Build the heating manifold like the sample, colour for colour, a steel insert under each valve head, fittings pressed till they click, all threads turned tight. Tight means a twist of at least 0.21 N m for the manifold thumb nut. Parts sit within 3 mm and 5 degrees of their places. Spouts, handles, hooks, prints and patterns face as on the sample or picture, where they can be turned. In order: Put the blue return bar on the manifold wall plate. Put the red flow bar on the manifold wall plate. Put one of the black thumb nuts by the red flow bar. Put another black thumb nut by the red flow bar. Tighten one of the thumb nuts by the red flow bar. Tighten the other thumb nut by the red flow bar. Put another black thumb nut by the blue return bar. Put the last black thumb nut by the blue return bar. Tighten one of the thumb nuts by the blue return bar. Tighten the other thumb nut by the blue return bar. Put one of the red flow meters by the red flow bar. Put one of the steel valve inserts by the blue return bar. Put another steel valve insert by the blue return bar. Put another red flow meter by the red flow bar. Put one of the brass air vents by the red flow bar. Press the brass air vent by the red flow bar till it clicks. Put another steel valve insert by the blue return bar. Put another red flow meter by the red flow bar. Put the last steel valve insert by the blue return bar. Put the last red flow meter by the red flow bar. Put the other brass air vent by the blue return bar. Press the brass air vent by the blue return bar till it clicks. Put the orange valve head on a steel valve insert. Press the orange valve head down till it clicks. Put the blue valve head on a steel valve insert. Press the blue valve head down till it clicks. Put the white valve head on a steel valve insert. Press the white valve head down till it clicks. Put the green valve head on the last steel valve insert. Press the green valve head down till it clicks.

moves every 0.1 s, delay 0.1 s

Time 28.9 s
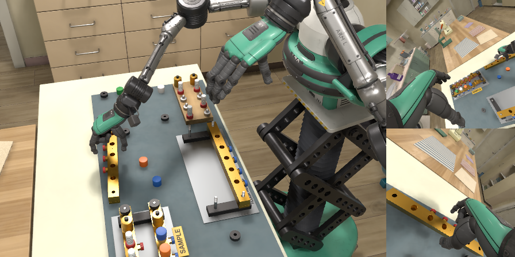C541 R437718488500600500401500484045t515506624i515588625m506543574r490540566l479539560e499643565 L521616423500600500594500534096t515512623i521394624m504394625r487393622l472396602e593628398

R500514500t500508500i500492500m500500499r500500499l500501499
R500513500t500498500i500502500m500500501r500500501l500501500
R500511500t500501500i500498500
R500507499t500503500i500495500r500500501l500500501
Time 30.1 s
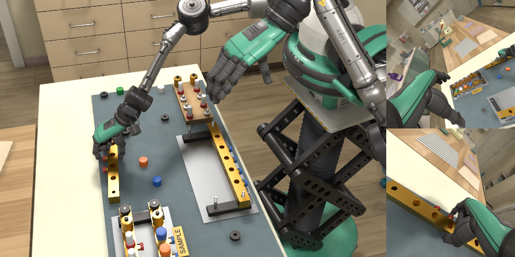C541 R437725488500600500401500484027t515518625i515576626m506543575r490540566l479539560e500647563 L521616423500600500594500534096t515512623i521394624m504394625r487393622l472396602e593628398

Rt501513498i501484497m500500497r500500497l500500498
Rt502522495i503475494l501500497
R501496500t502526494i503474493m500500497r500500497
R501490500t502527493i503474492m500500497r500500497l501501497
R504485499500497500500m500500497r500500497e498489506
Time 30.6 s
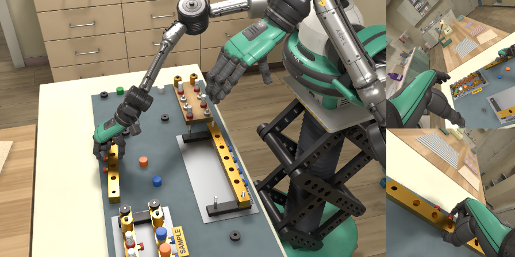C541 R437725488500600500401500484024t515519625i515573625m506544571r490540563l479539557e500647563 L521616423500600500594500534096t515512623i521394624m504394625r487393622l472396602e593628398

R508482498499492501500m500500497r500500497l500500498e497486511
R514483497499486500500m500500497r500500497l500500498
R517483497500482500500
R518486497500480500500m500500497r500501497l500501498
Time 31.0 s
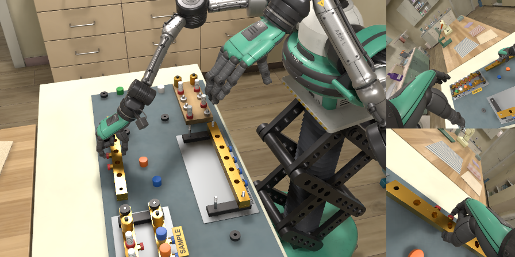C541 R442720487500600500405500467024t515519625i514573625m506544567r490540559l479540554e499642569 L521616423500600500594500534096t515512623i521394624m504394625r487393622l472396602e593628398

R518489497500480499500
R517492497500480499500t501527493m500500497l500501498
R516491496500479499500e500494512
R517492497500479499500m500501498r500501499e500494511
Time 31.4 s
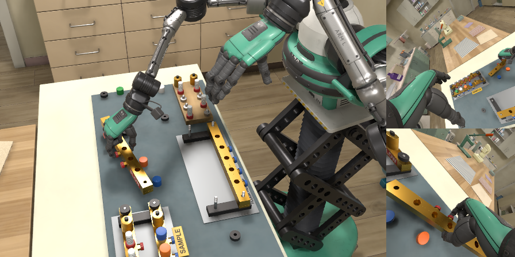C541 R448717486500600500419500442024t515519625i514573625m506544564r490541557l478541552e499640575 L521616423500600500594500534096t515512623i521394624m504394625r487393622l472396602e593628398

R517492497500479500500e500495510
R516493498499480500500e500497509
R516493498499480499500t501527493r499501499l500501499e500498508
R515493498500480499500e500499506
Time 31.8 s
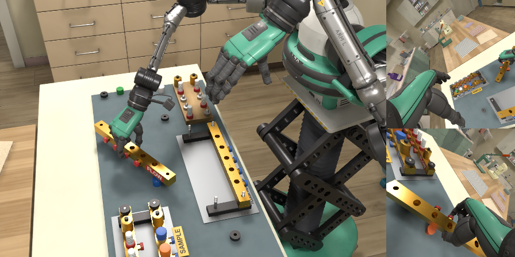C541 R454716485500600500438500421025t515519625i514573625m506545563r490542557l478541551e499639579 L521616423500600500594500534096t515512623i521394624m504394625r487393622l472396602e593628398

R516493497500479499500e500502505
R516492497500479500500e500503504
R516493498500479500500e500505503
R515494498500479499500e501508503
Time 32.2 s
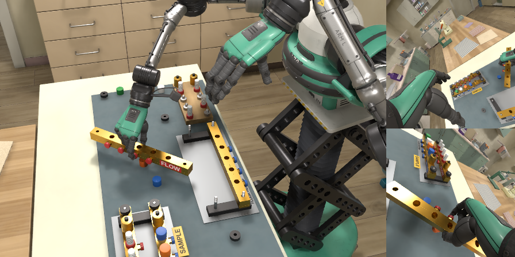C541 R460714484500600500460500408025t514519625i514573625m506545563r490542556l478542551e499640581 L521616423500600500594500534096t515512623i521394624m504394625r487393622l472396602e593628398

R515493498500479499500e500509500
R515493498500479500500e500509500
R515494498500479500500e500508498
R514494498500480500500t500527492r500501500e500508496
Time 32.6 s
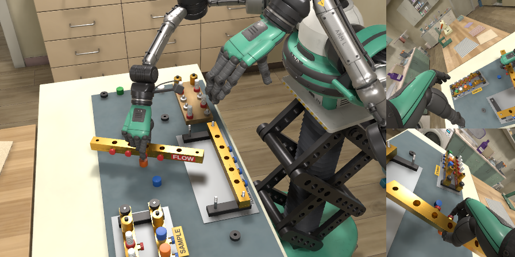C541 R466713483500600500491500400025t514519625i514573625m506545563r490542556l478542551e499644582 L521616423500600500594500534096t515512623i521394624m504394625r487393622l472396602e593628398

R515493497500479499500e500507494
R515493498500479499500e500507493
R515493498500479500500e500506492
R514493497500480500500e500504490
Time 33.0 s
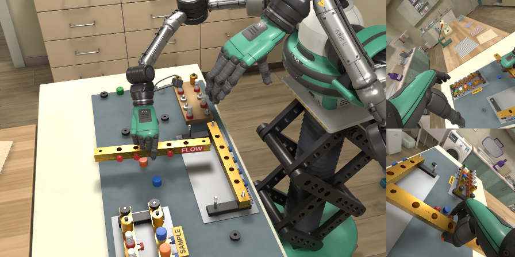C541 R471712482500600500516500401025t512519624i514573625m506545563r490543556l478542551e499647580 L521616423500600500594500534096t515512623i521394624m504394625r487393622l472396602e593628398

R514493497500480500500e499503487
R514493498500480500500e499502488
R514493498500479500500e500502487
R515494498500479500500t504526493i505473492e500502486
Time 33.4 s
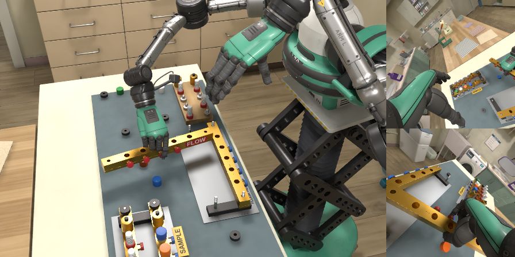C541 R477710481500600500547500412025t512519624i514573625m506545563r490543556l478542551e499649575 L521616423500600500594500534096t515512623i521394624m504394625r487393622l472396602e593628398

R515493498500479500500e500501485
R515493498500480500500e500500484
R515493498500480500500e500499484
R515493497500480500500e500498482
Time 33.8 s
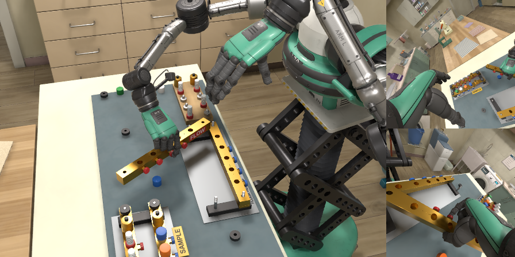C541 R483709480500600499570500429025t513519624i517573625m506545563r490543556l478542551e500649569 L521616423500600500594500534096t515512623i521394624m504394625r487393622l472396602e593628398

R515493498501480500500e501499482
R515493497501480500500e502498481
R515493498500480500500e502498482
R516493498500479500500e502497482
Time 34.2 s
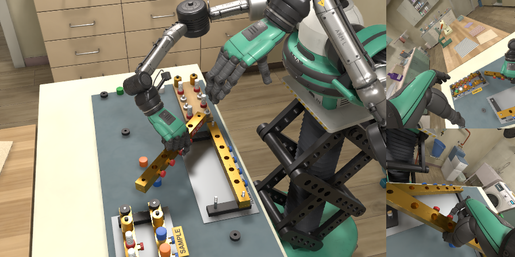C541 R488708479500600500585500448025t513519624i517573625m506545563r490543556l478542551e500649564 L521616423500600500594500534096t515512623i521394624m504394625r487393622l472396602e593628398

R516492498500479500500e502496482
R516493497500480500500t504527493i502474492e502497480
R516493497500480500500e503497481
R517493497500480500500e504497482
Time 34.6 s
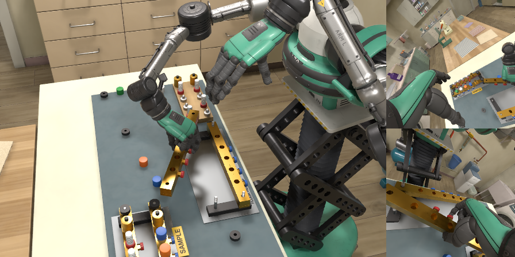C541 R495706477500600500598500478025t514519624i516573625m506545563r490543556l478542551e502649555 L521616423500600500594500534096t515512623i521394624m504394625r487393622l472396602e593628398

R517492497500480500500e504496482
R518492497500480500500e504496482
R518493497500480500500e505496483
R517494498500482500500e504496485
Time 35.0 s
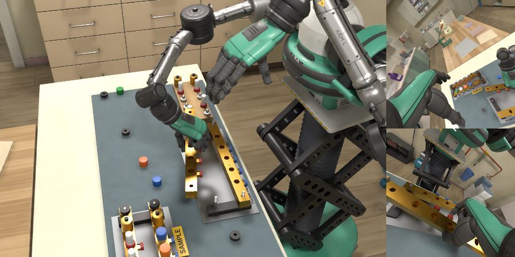C541 R501705476500600500600500503025t514519624i516572625m506545563r490543556l478542551e503648550 L521616423500600500594500534096t515512623i521394624m504394625r487393622l472396602e593628398

R515494498500485501500
R512497498501489501500
R507500499501494500500
R504502500500498500500
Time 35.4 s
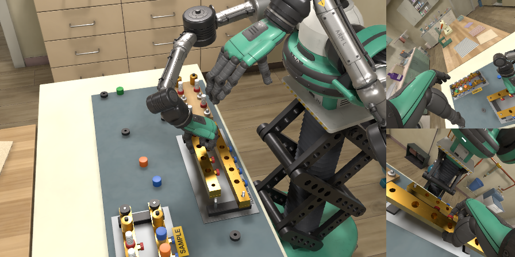C541 R506705475500600500597500523025t514519624i516573625m506545563r490543556l478542551e505647544 L521616423500600500594500534096t515512623i521394624m504394625r487393622l472396602e593628398

hold
hold
hold
hold
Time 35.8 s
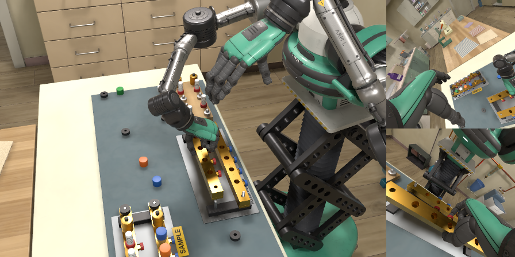C541 R507706475500600500597500523025t514519624i516573625m506545563r490543556l478542551e505648545 L521616423500600500594500534096t515512623i521394624m504394625r487393622l472396602e593628398

R501497500
hold
hold
R501496500
hold
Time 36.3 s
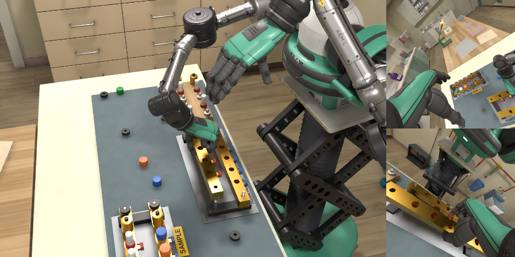C541 R507706475500600500597500523025t514519624i516573625m506545563r490543556l478542551e505648545 L521616423500600500594500534096t515512623i521394624m504394625r487393622l472396602e593628398

Rt504527493
hold
hold
R503499501500501502500
R505501501499501503500
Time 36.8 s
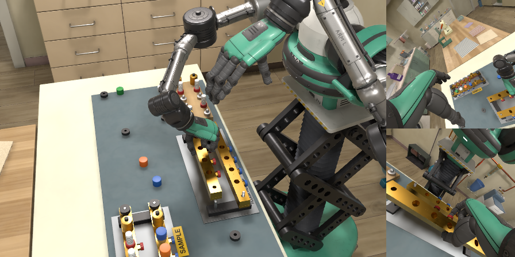C541 R507706475500600500597500523025t516519625i516572625m506545563r490543556l478542551e505648544 L521616423500600500594500534096t515512623i521394624m504394625r487393622l472396602e593628398

R504504501
R502505501
R500504500
R499502500
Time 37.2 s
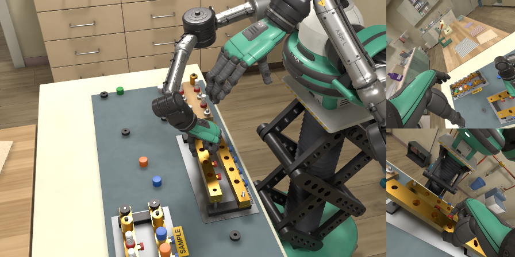C541 R508709475498600499598502522025t516519625i516572625m506545563r490543556l478542551e505649546 L521616423500600500594500534096t515512623i521394624m504394625r487393622l472396602e593628398

R501500500
R503500501
R502501501
R500502501
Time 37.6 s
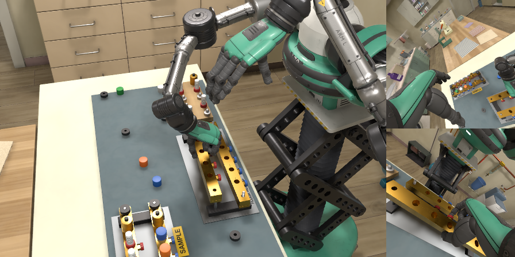C541 R508709475498600499598503522025t516518625i516572625m506545563r490543556l478542551e505649546 L521616423500600500594500534096t515512623i521394624m504394625r487393622l472396602e593628398

R499504500
R500506500
hold
R500505501
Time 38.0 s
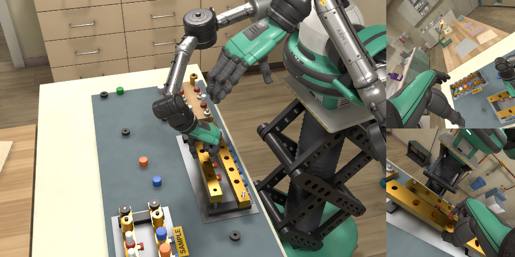C541 R508710475497600499598503522025t516519624i516572625m506545563r490543556l478542551e505650546 L522615423500600500594500534096t515512623i521394624m504394625r487393622l472396602e593628398

Rt501526493
hold
hold
R499501501
R499497501
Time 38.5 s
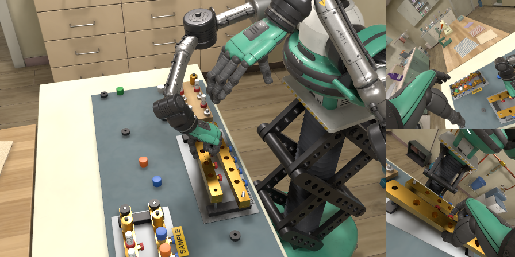C541 R508710475497600499598503522025t516519624i515573625m506545563r490543556l478542551e505650546 L522616423500600500594500534096t515512623i521394624m504394625r487393622l472396602e593628398

R499493500
R499490500
R499490500500499499500
R500493500500498498500
